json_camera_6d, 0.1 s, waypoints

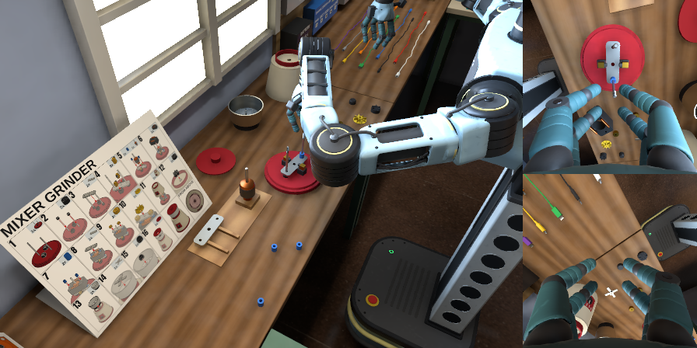R 384 -449 1323, 0 71 70, 44 63 -64, 36, tips 19 -26 131, 19 26 131, -19 26 131, -19 -26 131. L 122 -126 1062, 0 71 71, -77 -45 45, 23, tips 18 20 131, 19 -20 131, -19 -19 131, -19 20 131. Base. Camera 815, 0 -71 -70
{"right": {"position": [0.384, -0.449, 1.323], "rotation": [0.897, -0.313, 0.314, 0.443, 0.628, -0.640], "gripper": 0.036, "thumb": [0.019, -0.026, 0.131], "index": [0.019, 0.026, 0.131], "middle": [-0.019, 0.026, 0.131], "ring": [-0.019, -0.026, 0.131]}, "left": {"position": [0.122, -0.126, 1.062], "rotation": [-0.640, 0.544, -0.543, -0.768, -0.454, 0.452], "gripper": 0.023, "thumb": [0.018, 0.020, 0.131], "index": [0.019, -0.020, 0.131], "middle": [-0.019, -0.019, 0.131], "ring": [-0.019, 0.020, 0.131]}, "base": [0.000, 0.000, 0.000]}

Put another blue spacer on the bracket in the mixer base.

{"right": {"position": [0.384, -0.449, 1.322], "rotation": [0.903, -0.304, 0.304, 0.430, 0.638, -0.639], "gripper": 0.036, "thumb": [0.019, -0.026, 0.131], "index": [0.019, 0.026, 0.131], "middle": [-0.019, 0.026, 0.131], "ring": [-0.019, -0.026, 0.131]}, "left": {"position": [0.086, -0.051, 0.991], "rotation": [-0.633, 0.548, -0.548, -0.774, -0.441, 0.454], "gripper": 0.023, "thumb": [0.018, 0.020, 0.131], "index": [0.019, -0.019, 0.131], "middle": [-0.019, -0.020, 0.131], "ring": [-0.019, 0.020, 0.132]}, "base": [0.000, 0.000, 0.000]}
